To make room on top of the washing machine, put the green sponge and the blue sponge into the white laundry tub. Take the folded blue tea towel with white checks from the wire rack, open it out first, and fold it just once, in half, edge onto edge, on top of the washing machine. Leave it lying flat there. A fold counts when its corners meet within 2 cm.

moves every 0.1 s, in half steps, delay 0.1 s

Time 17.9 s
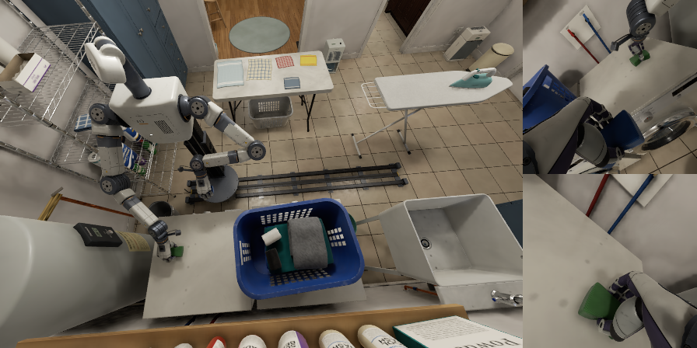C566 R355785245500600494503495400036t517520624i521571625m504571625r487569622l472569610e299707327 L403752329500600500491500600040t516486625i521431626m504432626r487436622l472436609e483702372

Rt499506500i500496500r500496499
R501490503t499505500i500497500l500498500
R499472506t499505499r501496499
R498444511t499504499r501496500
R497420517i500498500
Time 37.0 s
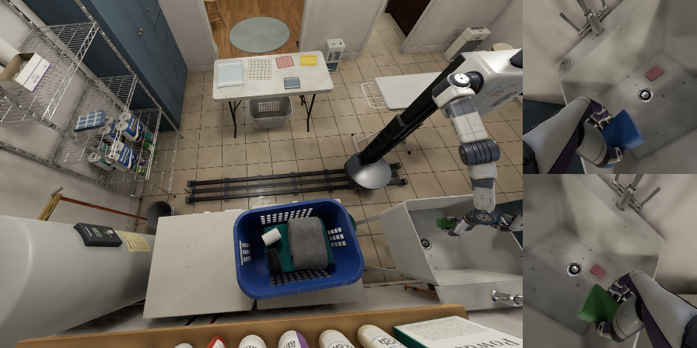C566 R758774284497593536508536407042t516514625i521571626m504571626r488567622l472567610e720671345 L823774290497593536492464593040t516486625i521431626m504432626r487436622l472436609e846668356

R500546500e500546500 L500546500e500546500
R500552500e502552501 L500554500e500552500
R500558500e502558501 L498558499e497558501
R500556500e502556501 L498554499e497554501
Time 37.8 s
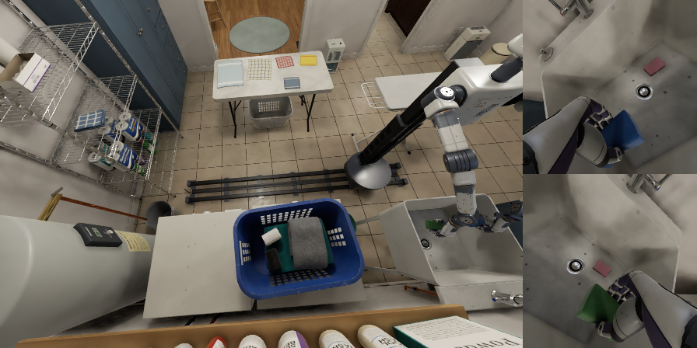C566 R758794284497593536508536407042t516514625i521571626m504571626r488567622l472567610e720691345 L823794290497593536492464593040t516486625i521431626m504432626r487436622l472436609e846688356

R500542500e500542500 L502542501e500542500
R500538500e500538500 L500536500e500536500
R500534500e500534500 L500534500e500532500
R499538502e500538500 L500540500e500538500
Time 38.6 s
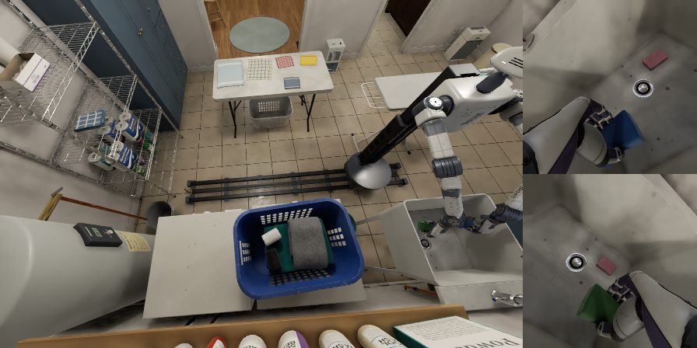C566 R758810284497593536508536407042t516514625i521571626m504571626r488567622l472567610e720707345 L823810290497593536492464593040t516486625i521431626m504432626r487436622l472436609e846704356

R500536500e500536500 L500536500e500536500
R500536500e500536500 L500536500e500536500
R500538500e500538500 L500538500e500538500
R500536500e500538500 L500538500e500536500
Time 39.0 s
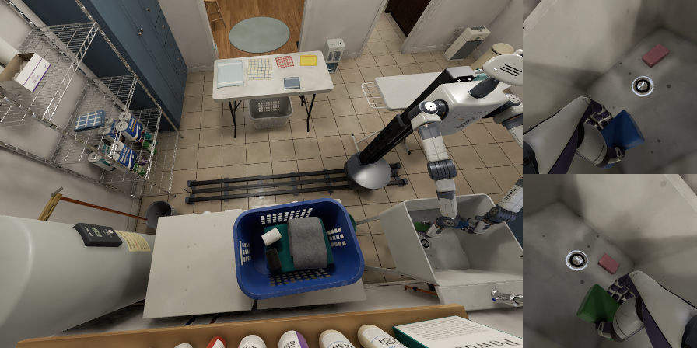C566 R758817284497593536508536407042t516514625i521571626m504571626r488567622l472567610e720714345 L823817290497593536492464593040t516486625i521431626m504432626r487436622l472436609e846711356

R500536500e500536500 L500536500e500534500
R500538500e500538500 L500538500e500538500
R500538500e500538500 L500538500e502538501
R500538500e500538500 L500538500e502538501
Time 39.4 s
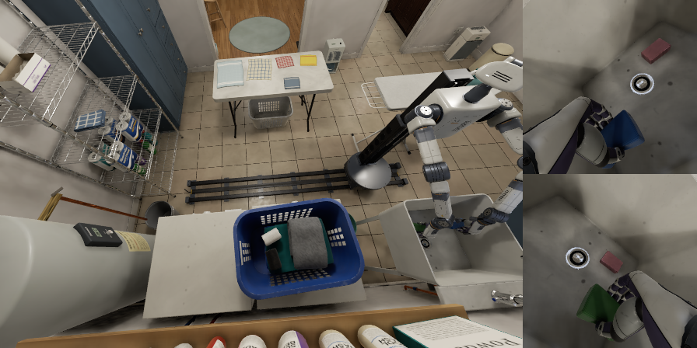C566 R758824284497593536508536407042t516514625i521571626m504571626r488567622l472567610e720720345 L823824290497593536492464593040t516486625i521431626m504432626r487436622l472436609e846717356

R500538500e500538500 L500538500e500538500
R500540500e500540500 L500538500e500538500
R500542500e500542500 L500542500e500542500
R500542500e500542500 L500542500e500542500
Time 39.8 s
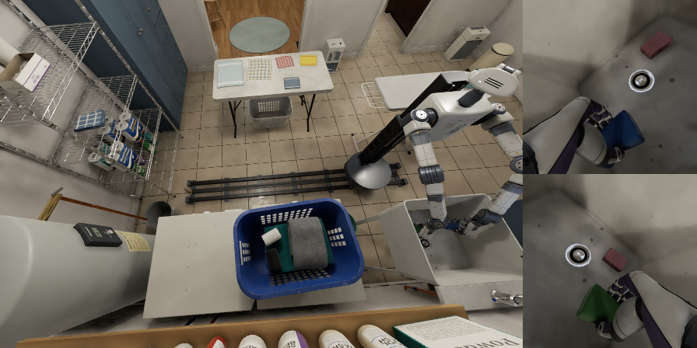C566 R758833284497593536508536407042t516514625i521571626m504571626r488567622l472567610e720730345 L823833290497593536492464593040t516486625i521431626m504432626r487436622l472436609e846727356

R500538500e500538500 L500540500e500538500
R500538500e500540500 L500540500e500538500
R500538500e500538500 L500538500e500538500
R500538500e500538500 L500538500e500538500
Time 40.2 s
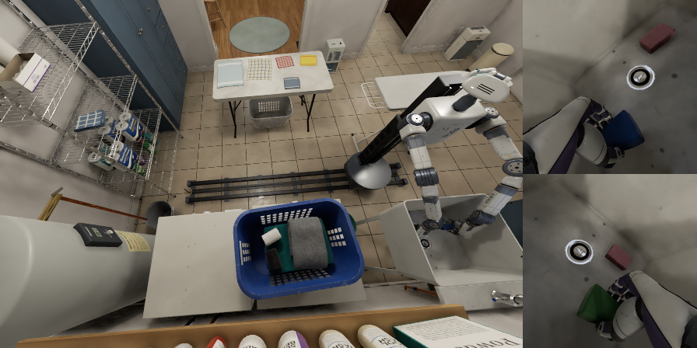C566 R758841284497593536508536407042t516514625i521571626m504571626r488567622l472567610e720738345 L823841290497593536492464593040t516486625i521431626m504432626r487436622l472436609e846735356

R500538500e500538500 L500538500e500538500
R500536500e500536500 L500536500e500536500
R500536500e500536500 L500534500e500534500
R500536500e500536500 L500536500e500536500
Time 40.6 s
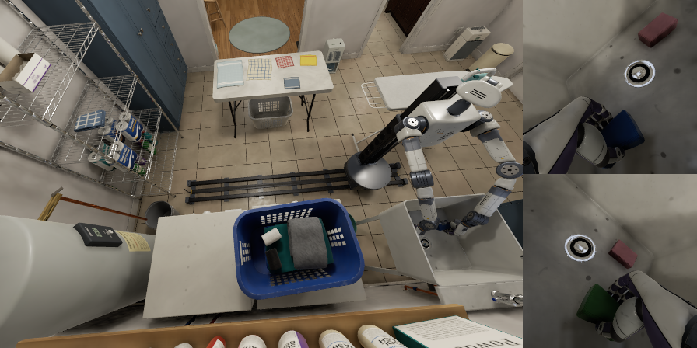C566 R758849284497593536508536407042t516514625i521571626m504571626r488567622l472567610e720745345 L823848290497593536492464593040t516486625i521431626m504432626r487436622l472436609e846743356

R500536500e500536500 L500536500e500536500
R500534500e500534500 L500534500e503534499
R500528500e498528499 L500528500e503528499
R500520500e497522498 L500520500e503520499
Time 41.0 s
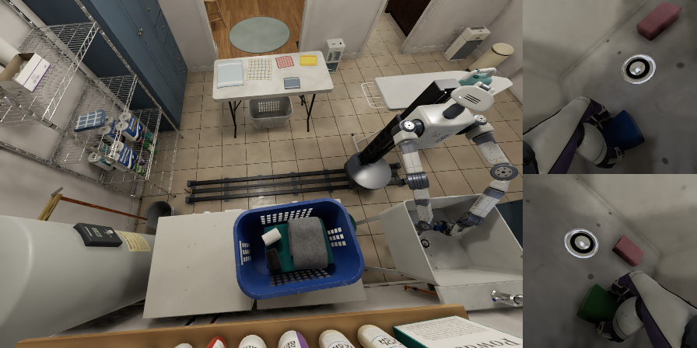C566 R758855284497593536508536407042t516514625i521571626m504571626r488567622l472567610e720751345 L823855290497593536492464593040t516486625i521431626m504432626r487436622l472436609e846748356

R500512500 L501512498e502512501
Le500506500
hold
hold
hold
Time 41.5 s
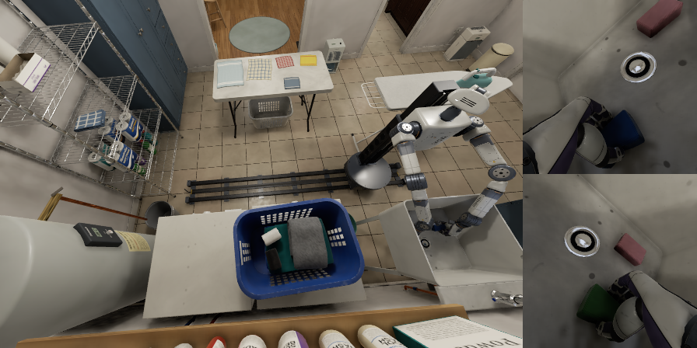C566 R758857284497593536508536407042t516514625i521571626m504571626r488567622l472567610e720754345 L823857290497593536492464593040t516486625i521431626m504432626r487436622l472436609e846751356

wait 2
Rt499504500i500501500m500501500r500501500l500503500 Lt499495500i500499500m500498500r500498500l500496501
Rt499496501i500511501m500511501r500512501l499514501 Lt499504500i500488501m500488501r500488501l499485502
Rt499488500i500520500m500517501r500522500l498525499 Lt499512500i500479500m500480501r500474500l500476500
Rt499488500i500519499m501517500r500519499l499523497 Lt499513499i500479499m500483500l499476497
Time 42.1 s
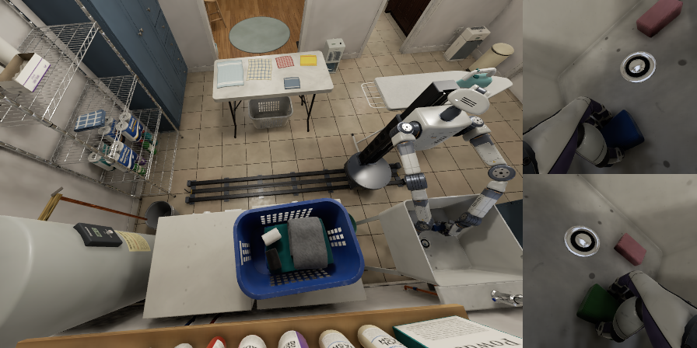C566 R758857284497593536508536407054t516510625i521579627m503578626r487575623l472576611e720754345 L823857290497593536492464593052t515490625i521423627m504423626r487427623l471426611e846751356

Rt500490499m501514499r500515498l501513496 Lt500510499m500485499r501485499l501484496
Rt500495499m500507499r500509499l502505498 Lt500504499m500492499r501492499l501492497
Rr500505499
Lr500498499
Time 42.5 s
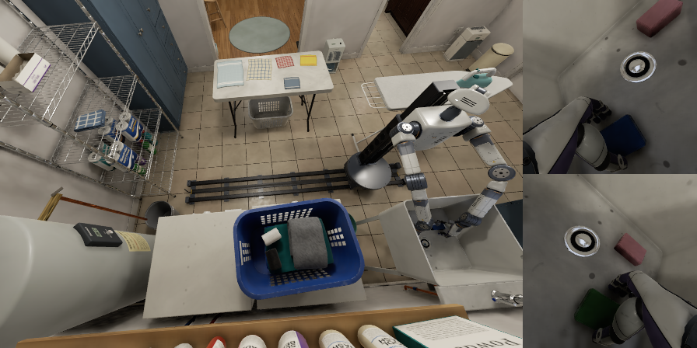C566 R758857284497593536508536407080t515499624i521594626m504594626r487594622l473594608e720754345 L823857290497593536492464593080t515501624i521406626m504406626r488406622l472406607e846751356

hold
hold
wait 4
R500488500 L500488500498500499500
R498468499497500501500e483476497 L500468500e518474501
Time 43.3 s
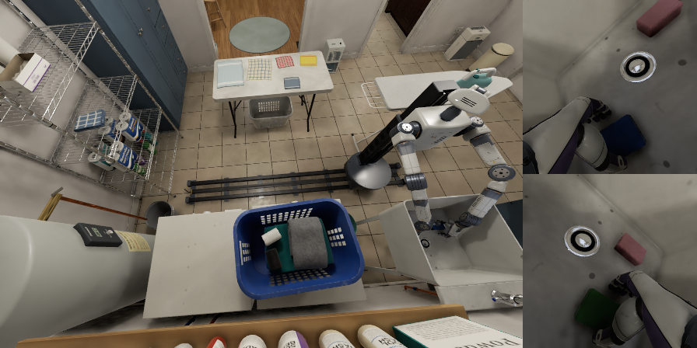C566 R758857284497593536508536407080t515499624i521594625m504594626r487595621l472595607e720753345 L823856290497593536492464593080t515501624i521406626m504405626r488405621l473406608e846751356

R498440499496500500500e465458496 L500438500496500500500e533456508
R500414500494500499500e454448499 L500414500493498500500e550442513
R501396498494500499500e442444503 L498396499491500499500e555438516
R501388498493500500500e440454507 L499390497494500499500e557448522
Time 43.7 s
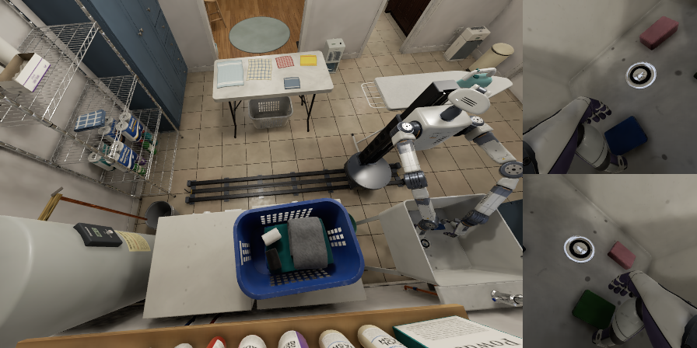C566 R758841284497595532508532406080t515499624i521594625m504594626r487595621l472595607e711743344 L823840290497595531492469595080t515501624i521406626m504405626r488405621l473406608e855739358

R501390498493500500500e441464510 L500390500494500499500e557454526
R499384497491500499500e449458512 L501386498493500500500e558462527
R499388502491500499500e460446513 L501386503491500499500e548460528
R501386505491500499500e469434517 L499386506489500498500
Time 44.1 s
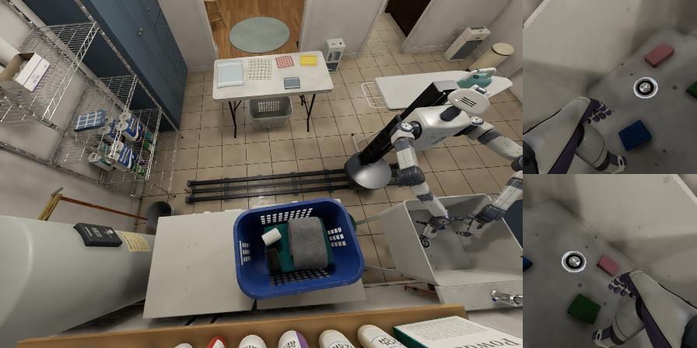C566 R758821283497596526508527404080t515499624i521594625m504594626r487595621l472595607e702737346 L823821289498596527492473596080t515501624i521406626m504405626r488405621l473406608e864733362

R501386510489500498500e473432519 L498386511489500498500
R497388512489500498500e470432524 L499390513488500500500
R497390517488500497500e470434527 L500390516488500500500
R499390518487500499500 L496390519487500499500
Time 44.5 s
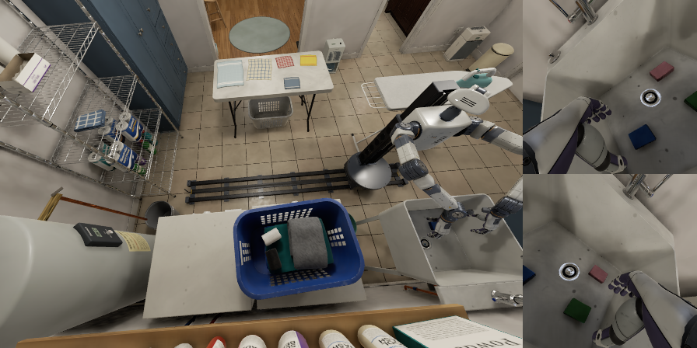C566 R758797285498598519508519402080t515499624i521594625m504594626r487595621l472595607e695723350 L823797291498598518491482598080t515501624i521406626m504405626r488405621l473406608e870721368

R498392527487500499500 L495392527488500497500
R494394538487500499500 L494394538485500498500
R489402554487500499500e460442544 L494404554487500499500e527444553
R487414569489500498500e457444549 L492414569491500499500e527446557
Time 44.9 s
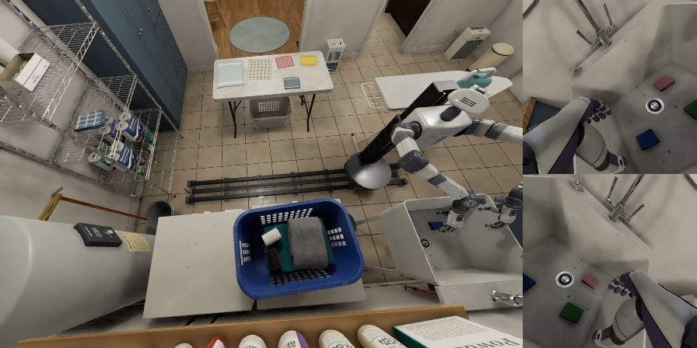C566 R757776291499600508508508401080t515499624i521594625m504594626r487595621l472595607e689711357 L822775297499600508491492599080t515501624i521406626m504405626r488405621l473406608e875709376

R485430584e455452550 L490430584494500499500e528456558
R482446594497500501500e452464551 L488448595e531466558
R480462602e452472551 L487462601498500499500e529472557
R479474606500500500500e452478551 L485472605e528476556
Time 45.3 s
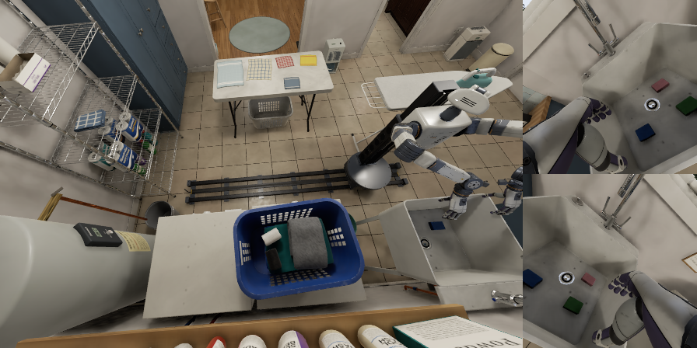C566 R754761311500600503508503400080t515499624i521594625m504594626r487595621l472595607e677700370 L820761317500600503491497600080t515501624i521406626m504405626r488405621l473406608e883698391

R479478611500500500500e454482552 L485478609500502500500e526478555
R479480611e456484551 L485482612500502500500e524480554
R479482611500500500500e459486550 L485482612500500500500e521482552
R477482610498500499500e461488551 L485482609500500500500e517484550
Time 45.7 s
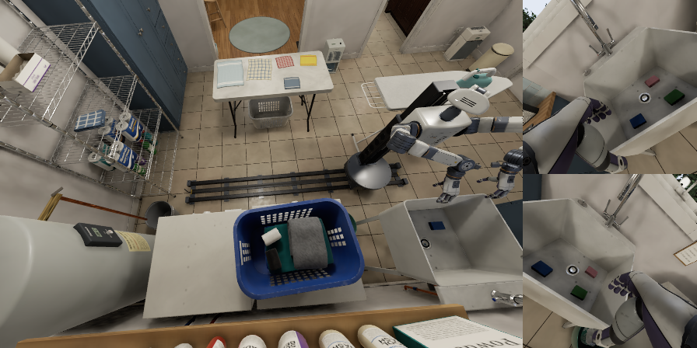C566 R750757333500600502508502400080t515499624i521594625m504594626r487595621l472595607e668696381 L817757340500600501491499600080t515501624i521406626m504405626r488405621l473406608e888694402

R479482606e466490550 L485482605500500500500e513484549
R481482600499500502500e470490547 L486484603500500500500e509484547
R484486583e478492538 L490486584500500500500e506486538
R488490560e483494529 L492490560e506494522
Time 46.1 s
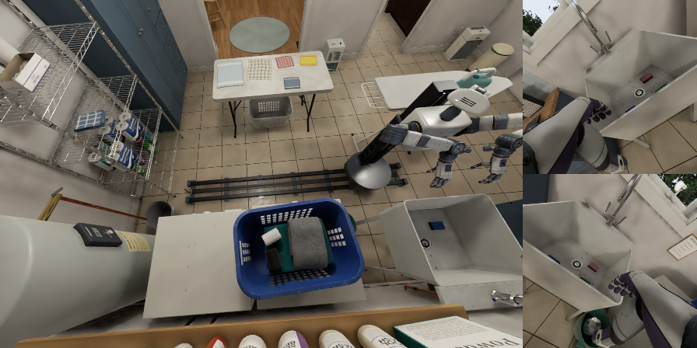C566 R746753352500600499508499400080t515499624i521594625m504594626r487595621l472595607e663695388 L815754358500600499491501600080t515501624i521406626m504405626r488405621l473406608e890692410

R494494534 L494496534e503502506
Le503504499
L499500502
hold
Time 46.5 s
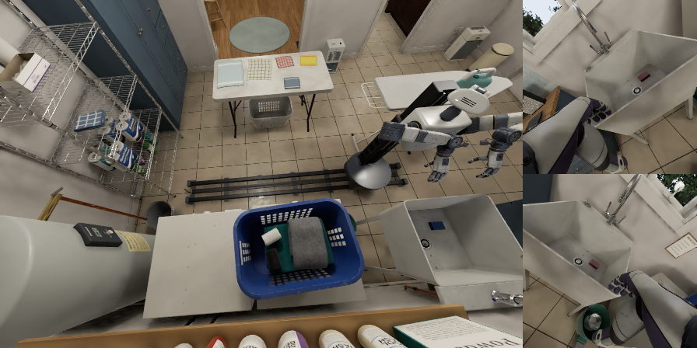C566 R745752358500600500508500400080t515499624i521594625m504594626r487595621l472595607e660694393 L814753364500600500491500600080t515501624i521406626m504405626r488405621l473406608e891691413

hold
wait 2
R500498500 L500498500
R500490500e497490501 L500488500e501488498
R500476500e497476501 L500476500e501476498
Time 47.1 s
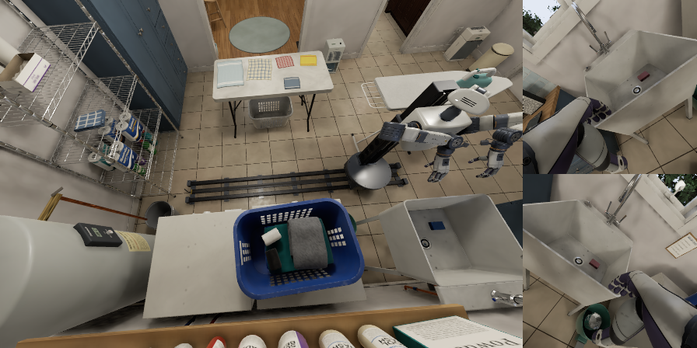C566 R745752358499600501508501400080t515499624i521594625m504594626r487595621l472595607e660693393 L814752364500600500491500600080t515501624i521406626m504405626r488405621l473406608e891691413

R500464500e498464499 L500464500e499462497
R499454502e499458502 L500454500e500456500
R500444500e498454503 L500446500e501454503
R500446500e498454503 L500446500e501454503
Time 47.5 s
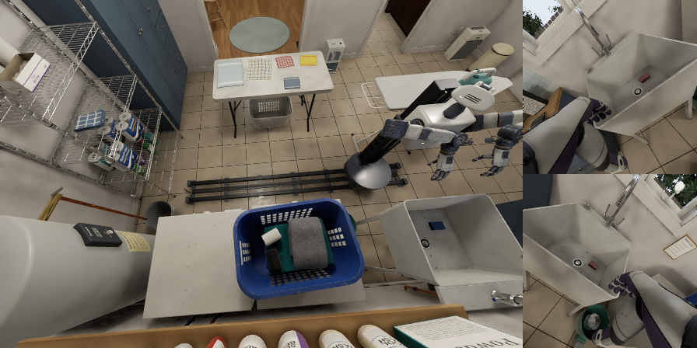C566 R745744358500600501508501400080t515499624i521594625m504594626r487595621l472595607e660685393 L814744364500600500491500600080t515501624i521406626m504405626r488405621l473406608e891682413

R500452500e499454502 L500452500e500454500
R500456500e500456500 L500456500e500454500
R500456500e500456500 L500458500e500456500
R500456500e500456500 L500456500e500456500
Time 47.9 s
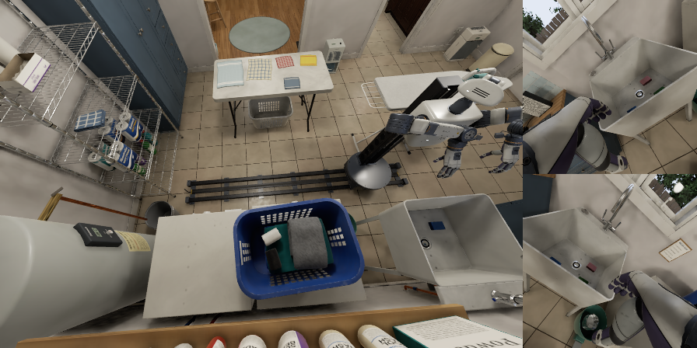C566 R745735358500600500508501400080t515499624i521594625m504594626r487595621l472595607e660678393 L814735364500600500491500600080t515501624i521406626m504405626r488405621l473406608e891675413

R500458500e500456500 L500458500e499456497
R500456500e500456500 L500456500e500456500
R500456500e500456500 L500456500e500456500
R500456500e500456500 L500456500e500456500
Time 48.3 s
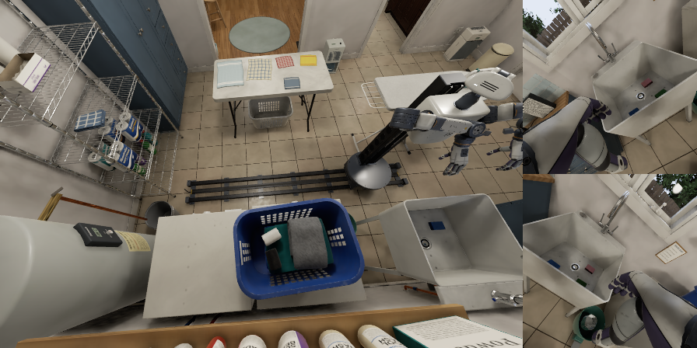C566 R745725358499600501508501400080t515499624i521594625m504594626r487595621l472595607e660667393 L814725364500600500491500600080t515501624i521406626m504405626r488405621l473406608e891664413

R500458500e500456500 L500458500e500456500
R500456500e500458500 L500456500e500456500
R500456500e500458500 L500456500e500456500
R500458500e500456500 L500458500e500456500
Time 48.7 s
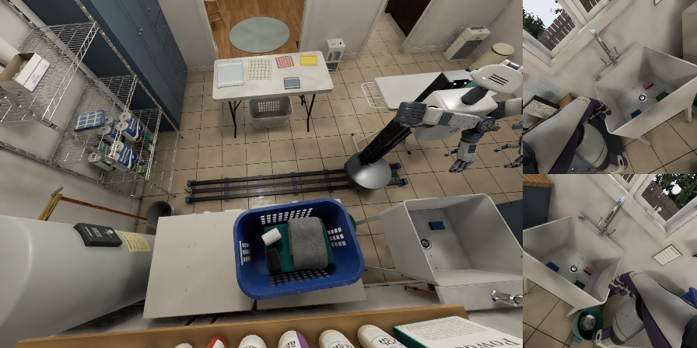C566 R745716358499600500508501400080t515499624i521594625m504594626r487595621l472595607e660658393 L814716364500600500491500600080t515501624i521406626m504405626r488405621l473406608e891655413

R500458500e500456500 L500458500e500456500
R500460500e500456500 L500460500e499456497
R500468500e500458496 L500468500e499456495
R500482500e500470496 L500482500e499470495
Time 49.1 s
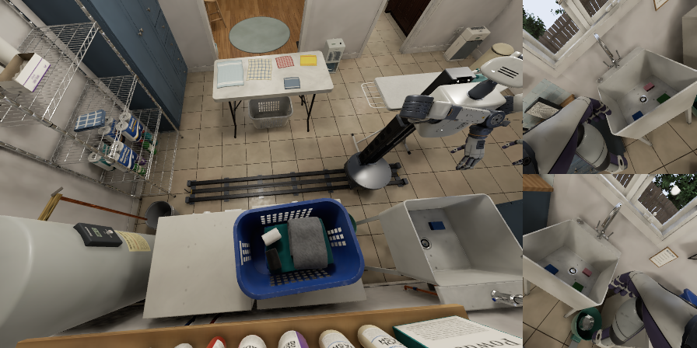C566 R745707358500600500508500400080t515499624i521594625m504594626r487595621l472595607e660649393 L814708364500600500491500600080t515501624i521406626m504405626r488405621l473406608e891646413

hold
hold
L500498500
hold
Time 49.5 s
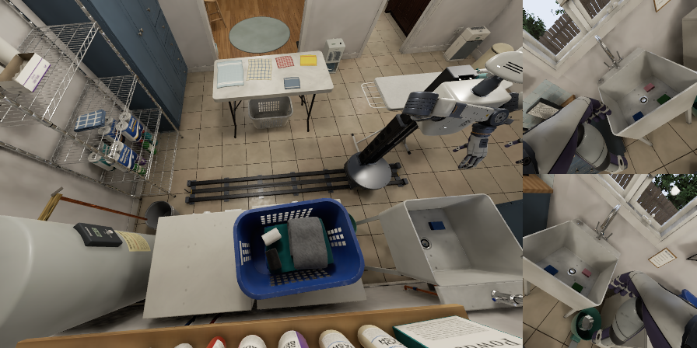C566 R745706358499600501508501400080t515499624i521594625m504594626r487595621l472595607e660647392 L814706364500600500491500600080t515501624i521406626m504405626r488405621l473406608e891645413

hold
hold
B500498500
B500492500
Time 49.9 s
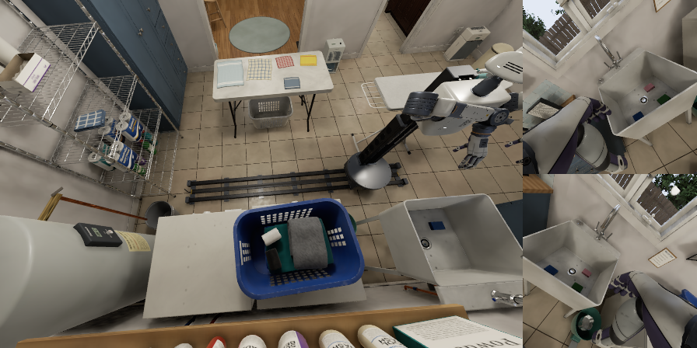C566 R745706358500600501508501400080t515499624i521594625m504594626r487595621l472595607e660647392 L814706364500600500491500600080t515501624i521406626m504405626r488405621l473406608e891645413

B500485500
B500478500
B500472500
R496500500 B500465500
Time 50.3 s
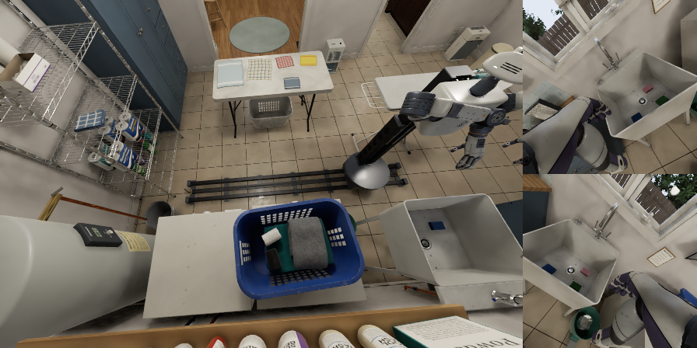C566 R738706357499600500508501400080t515499624i521594625m504594626r487595621l472595607e651647392 L807706364500600500491500600080t515501624i521406626m504405626r488405621l473406608e882645412

B500459500
B500453500
B500448500
B499444500
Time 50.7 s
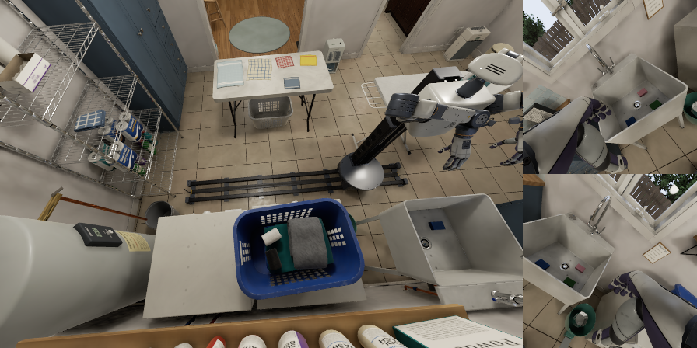C566 R722706356499600500508501400080t515499624i521594625m504594626r487595621l472595607e637647390 L791706362500600500491500600080t515501624i521406626m504405626r488405621l473406608e868645411

B499440499
L499498502498500499500 B500437499
B500434500
B500431500
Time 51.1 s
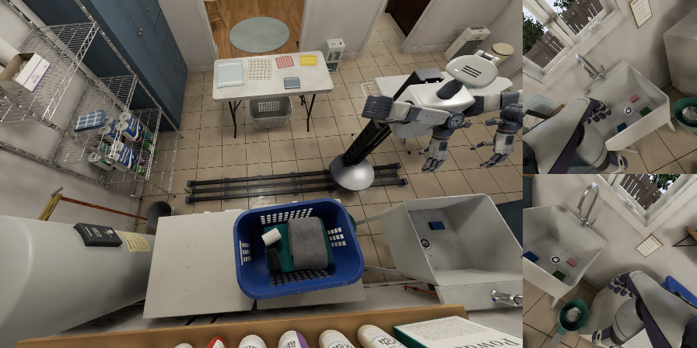C566 R692706354499600500508500400080t515499624i521594625m504594626r487595621l472595607e604647388 L761706360500600500491500600080t515501624i521406626m504405626r488405621l473406608e835645408

B500429500
B499428500
L497500501 B499428500
B500428500
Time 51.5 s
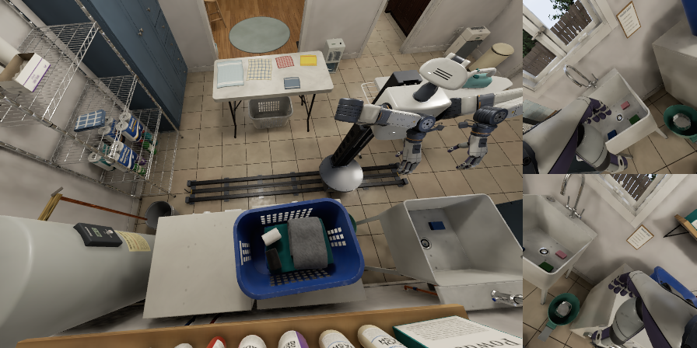C566 R661706351499600501508501400080t515499624i521594625m504594626r487595621l472595607e573647385 L730706357500600500491500600080t515501624i521406626m504405626r488405621l473406608e803645405

B500430500
B500432499
B500435499
B500436500
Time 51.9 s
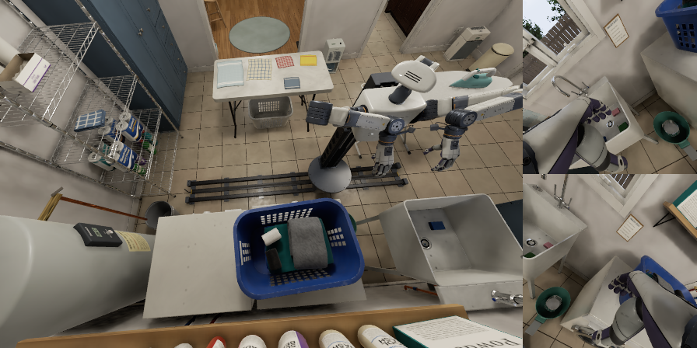C566 R630706348500600501508501400080t515499624i521594625m504594626r487595621l472595607e543647383 L699706354500600500492500600080t515501624i521406626m504405626r488405621l473406608e773645403

B500440500
B499446500
B499450500
B500456500
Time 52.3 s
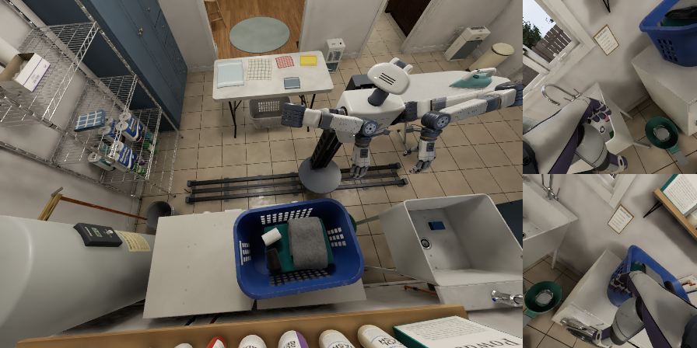C566 R604706346500600501508501400080t515499624i521594625m504594626r487595621l472595607e518647381 L673706353501600500492500600080t515501624i521406626m504405626r488405621l473406608e749645401

B501461500
B500467500
B499474500
B500481500
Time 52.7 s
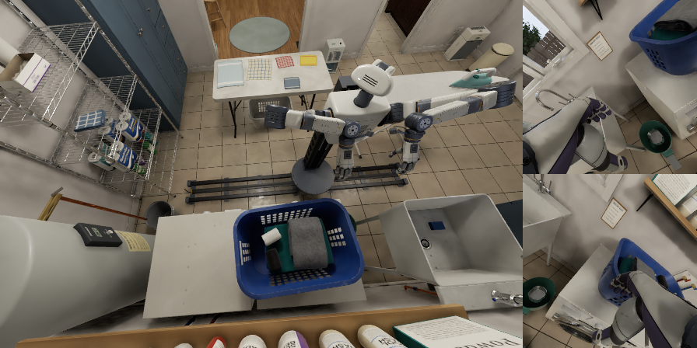C566 R590706345500600501508501400080t515499624i521594625m504594626r487595621l472595607e506647380 L659706351500600500492500600080t515501624i521406626m504405626r488405621l473406608e736644400

B500488500
B500495500
B500496500
B500492500
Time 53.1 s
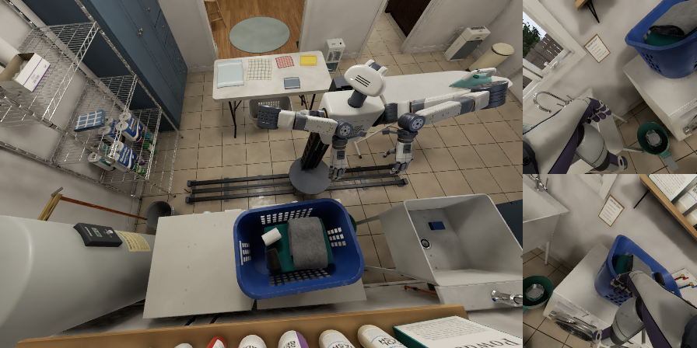C566 R584706345500600501508501400080t515499624i521594625m504594626r487595621l472595607e500647380 L653706351500600500492501600080t515501624i521406626m504405626r488405621l473406608e730644399

B500485500
B500478500
B500470500
B500464500
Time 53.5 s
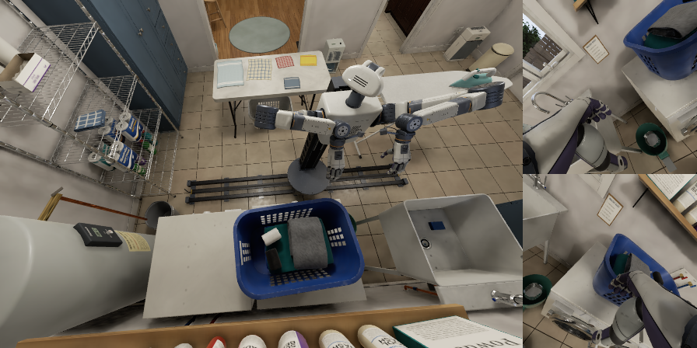C566 R578706344499600500508501400080t515499624i521594625m504594626r487595621l472595607e491647379 L646706350500600499492501600080t515501624i521406626m504405626r488405621l473406608e721645398

B500459500
B500454500
B500448500
B500443500
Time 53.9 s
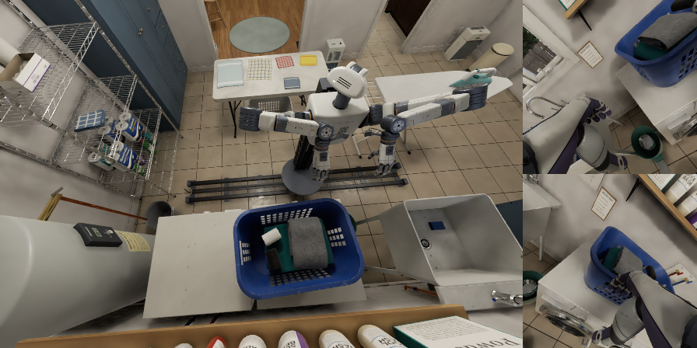C566 R559706343499600500508501400080t515499624i521594625m504594626r487595621l472595607e471647377 L628706349500600499492501600080t515501624i521406626m504405626r488405621l473406608e701645397

B500439500
B500436500
B499433500
B499431500
